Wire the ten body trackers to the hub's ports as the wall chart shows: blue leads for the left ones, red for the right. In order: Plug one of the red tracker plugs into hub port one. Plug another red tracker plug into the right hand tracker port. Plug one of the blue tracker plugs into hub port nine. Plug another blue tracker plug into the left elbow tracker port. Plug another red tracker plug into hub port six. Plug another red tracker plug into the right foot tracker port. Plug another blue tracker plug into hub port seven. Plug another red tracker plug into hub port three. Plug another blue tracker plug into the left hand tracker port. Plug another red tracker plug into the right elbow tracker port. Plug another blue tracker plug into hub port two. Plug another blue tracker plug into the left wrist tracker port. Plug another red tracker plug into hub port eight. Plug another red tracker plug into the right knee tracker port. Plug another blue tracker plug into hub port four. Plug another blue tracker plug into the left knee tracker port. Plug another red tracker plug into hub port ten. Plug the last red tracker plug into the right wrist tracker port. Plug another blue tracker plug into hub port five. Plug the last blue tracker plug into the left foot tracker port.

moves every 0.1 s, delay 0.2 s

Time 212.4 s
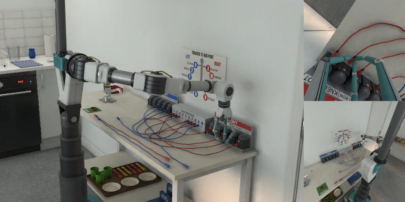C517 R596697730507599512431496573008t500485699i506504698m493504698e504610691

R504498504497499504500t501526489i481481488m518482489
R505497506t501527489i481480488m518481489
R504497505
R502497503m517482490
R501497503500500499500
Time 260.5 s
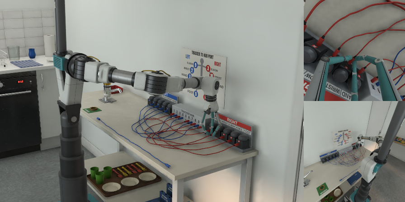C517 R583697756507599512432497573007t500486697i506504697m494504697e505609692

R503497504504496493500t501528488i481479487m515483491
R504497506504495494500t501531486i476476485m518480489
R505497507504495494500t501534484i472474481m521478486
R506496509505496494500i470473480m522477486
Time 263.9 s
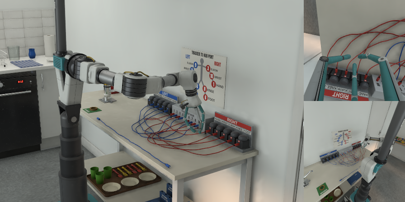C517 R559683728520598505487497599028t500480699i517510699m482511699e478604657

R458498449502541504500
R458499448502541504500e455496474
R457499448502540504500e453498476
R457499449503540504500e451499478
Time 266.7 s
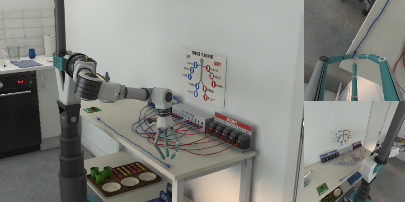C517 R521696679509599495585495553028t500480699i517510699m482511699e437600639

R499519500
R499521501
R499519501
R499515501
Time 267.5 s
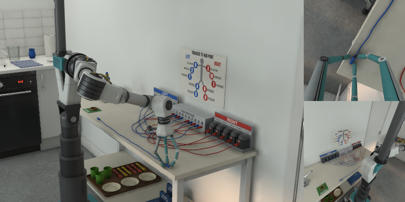C517 R521706679509599495585495553026t500480699i517510699m483510699e440599639

R499505500t500504500i497498500m504498500e501505500
Ri497498501m504498500e501506500
Rm504497500
Rt500498501i498498501m499500500
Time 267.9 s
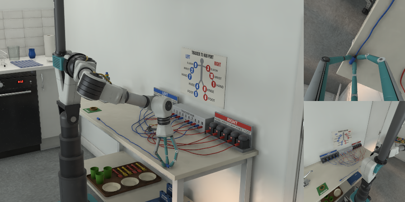C517 R521706679509599495585495553017t500485699i512508699m488508700e440600639

Ri497497501
hold
Rt500499500i501500500m501499499
R499504500t500505499i495497498m508495497
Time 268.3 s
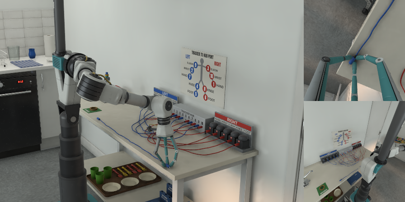C517 R521706679509599495585495553015t500484699i509506699m487508700e440601639

R499502500t500510497i489493496m514491495
R499499500t500513496i485490493m516490493
R500494501i487490494m512492495
R502488503500497500500i489490494m509492496
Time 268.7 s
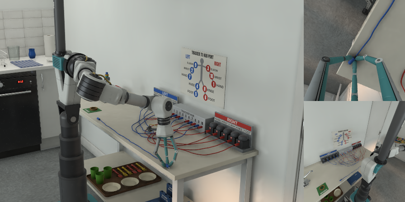C517 R521706679509599495585495553008t500485698i506505698m494505698e440601639

R504482506500493500500t500511497i493492497m504494498
R509476513500485500500t500509497i495492497m502494499
R514472520500477500500
R519468525499470499500i495491497
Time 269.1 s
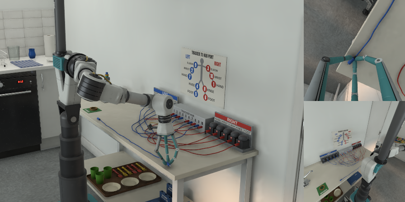C517 R522702680509600496581495559008t500485698i506505698m494505698e440600639

R521466528499466499500
R523465529499464499500e521503506
R523465530499463500500e524505507
R524466532500464500500t500511497i496491497m502493498
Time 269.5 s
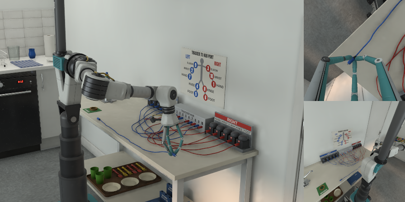C517 R529692689511599498556495583008t500485698i506505698m494505698e445600641

R525469535500465500500
R526476542500469499500
R527484551500473499500i496491497m501494499
R529492560500477499500
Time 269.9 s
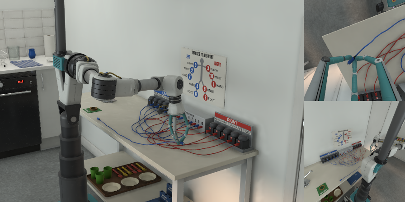C517 R537682700511599502520496598008t500485699i506504698m494504698e455601644

R530498567500480499500
R530501570500482499500
R530502572500482499500
R525502573500482499500t500512496m500493499
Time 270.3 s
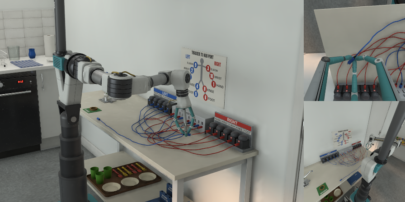C517 R547681720511599505495496600008t500485699i506504698m493505698e473603654

R518503574500483499500
R506503575500483499500e541504541
R494503575500483499500e536502540
R486502576501483499500e532501539
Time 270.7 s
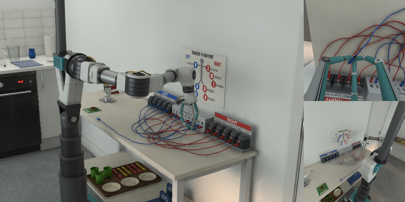C517 R554682744510599506476496597008t500485698i506504698m493504698e489605668

R481502576501483499500
R479502576501483499500
R478502576501483499500
R478502576501483499500
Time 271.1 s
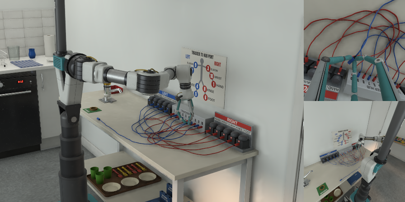C517 R550683765509599508460496592008t500485698i506504698m493504698e497605678

R478503576501483500500e525505552
R479504575500484500500e523502554
R480505572500485500500
R485509562500487499500
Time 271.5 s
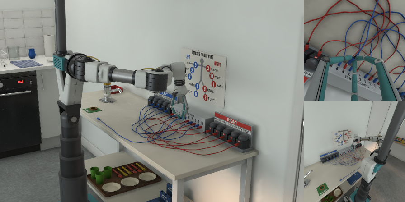C517 R544684790508599510443496582008t500485698i506504698m493504698e506607694

R493515549501490499500
R501522534
R507527521501497500500
R509526512
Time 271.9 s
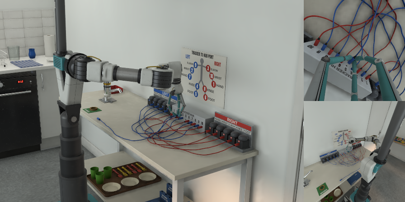C517 R540689811507599511432496573008t500485698i506504698m493504698e512609713

R508520507
R504513504
hold
hold
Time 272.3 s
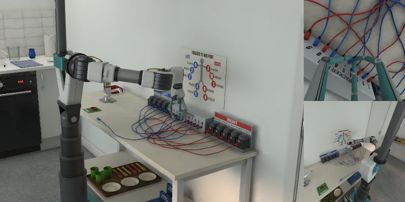C517 R543697814506599512431496572008t500485698i506504698m493504698e513613718

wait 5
R498498500
hold
hold
hold
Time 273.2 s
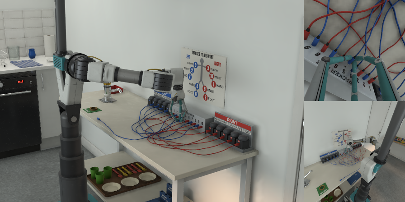C517 R543697814506599512431496572008t500485698i506504698m493504698e513613718

R502498502t501515495i493489496m503491498
R504498503t501522492i485483491m513485493
R505498504t501526490i480480488m518482490
R504499504t501526489
R503499503t501527489m516483490
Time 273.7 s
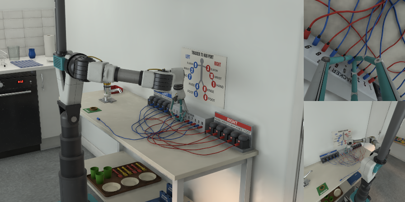C517 R544697815506599512431496573007t500485698i505504698m494504698e513613718

R503499503501500499500t501527489i482480488
R502498503502499497500
R502498503503497495500
R502498503503496494500t501527489m514482491
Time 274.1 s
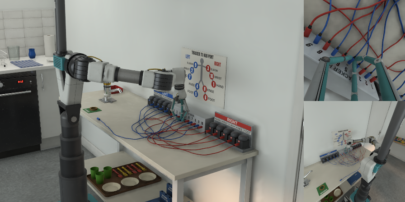C517 R545697816507599513431496572006t500485698i505504698m494504698e513614719

R504498503504496494500t501529488i480478487m516481490
R505498504504496494500t501532486i476476484m520479487
R506497504504497494500t501535484i473474481m523477485
R506497506504497494500t501536483i471472479m525476483
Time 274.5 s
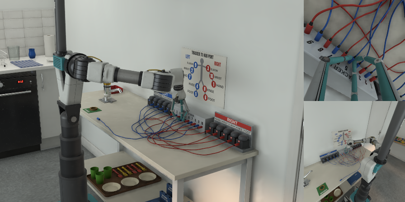C517 R546697816512598517428497569005t500486698i505504698m495503698e512614717

R508496507504497495500t501532485m524476483
R508496507503498496500t501532486m523476484
hold
hold
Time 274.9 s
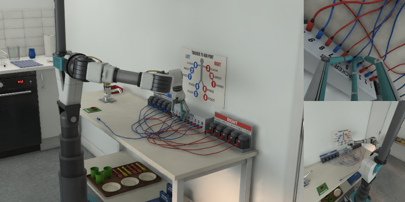C517 R547697817516597520426498567005t500486697i505504698m496503697e512615715

R505497504t500531487i465479478m534480479
hold
hold
R500497502
R496497500t500523491i472482484m524483485e499497494
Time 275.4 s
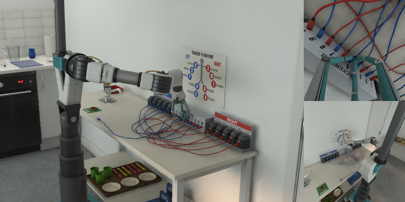C517 R548697817517596520426499567005t500487697i506506698m497505697e512615715

R494497499t500508498i490494496m509494496
R493497498t500499500i501500500m500501500
R493497498t500499500i502501500m500501500
R493497498t500499499i503501500m499501500
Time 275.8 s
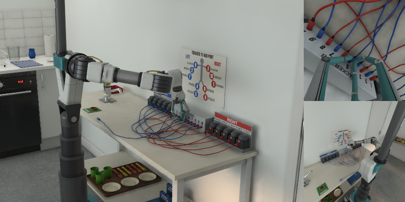C517 R547697817517596521426499567006t500485698i505505698m496504698e512614713

R495496498i502502500m499501500
R495493498i501501500
R494483497
R490474496t500496500i505502500m495503500
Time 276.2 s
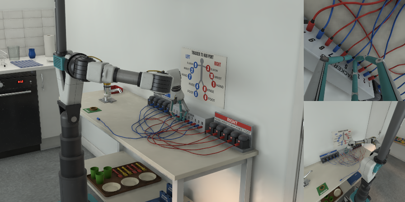C517 R546696816517596521425499567011t500484697i508507698m495506698e512614712

R480466496500497500500t500495502i508503501m490505501
R468466499499494501500i508503501m490504501
R452473505498488502500t500499501m493502501
R439482511498482502500t500500501i503501501m496501501e501491501
